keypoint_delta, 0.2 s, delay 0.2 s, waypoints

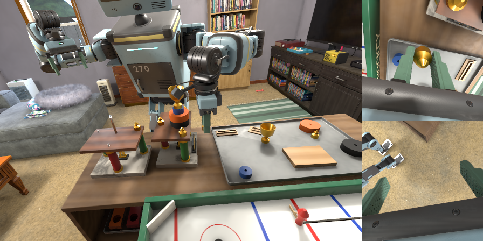R -518 161 800, 19 97 -17, -66 0 -75, 110. L 51 314 469, 0 100 0, -2 0 100, 26. Base. Camera 1301, -5 52 85, 100 10 0

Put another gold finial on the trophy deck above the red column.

R501501501499501497498499498 L411470474502500495502500504 B500500500
